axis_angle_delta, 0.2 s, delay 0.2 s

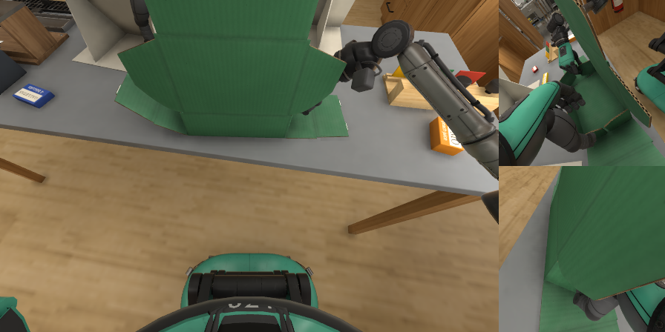R 532 -107 35, -7 14 -99, 45 89 9, 0, tips 18 37 107, 19 50 107, 7 45 63, -10 43 56, -22 42 50. L 562 147 168, -13 2 -99, 5 100 1, 52, tips 15 -13 124, 20 -80 125, 4 -80 126, -12 -80 122, -28 -83 110. Base. Head 0 47. Camera 188 -1 393, 46 0 -89, 0 -100 0

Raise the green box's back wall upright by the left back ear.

right position: -0.1 0.0 -0.7; rotation: -0.09 0.99 0.09 1.4; gripper: 0.0; thumb: 0.4 2.3 -1.7; index: 0.4 -1.7 -1.3; middle: 0.0 -0.1 0.0; ring: 0.0 0.0 0.0; little: 0.0 0.0 0.1
left position: -0.3 11.5 0.9; rotation: -0.95 0.21 0.22 10.2; gripper: 5.3; thumb: 0.0 0.0 0.0; ring: 0.0 0.0 0.0; little: 0.0 0.0 0.0
base: 0.0 0.0 0.0
head: 0.1 0.0
